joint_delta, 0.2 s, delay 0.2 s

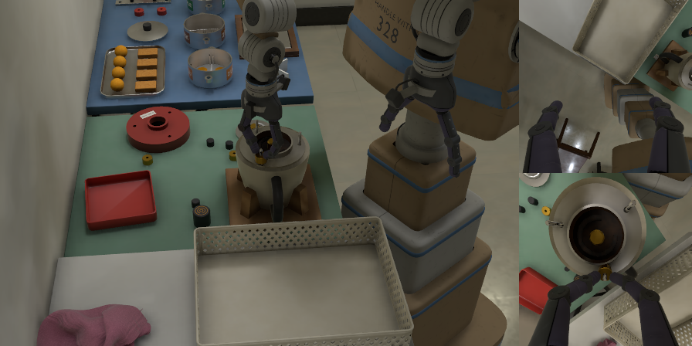R joints 108 10 -110 96 -71 14 74, 384 -117 186, 0 0 -100, -21 98 0, 12, tips 0 -15 146, 0 14 146. L joints 149 27 -119 114 -70 46 -98, 331 224 381, 0 0 -100, 0 -100 0, 126, tips 0 75 146, 0 -74 147. Torso joints 481. Base. Camera 1102 774 1103, -47 -59 -65, -78 63 0

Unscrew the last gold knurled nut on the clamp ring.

R536486433510572527058501t500500500i500501501 L499499499497500500498500 B500500500
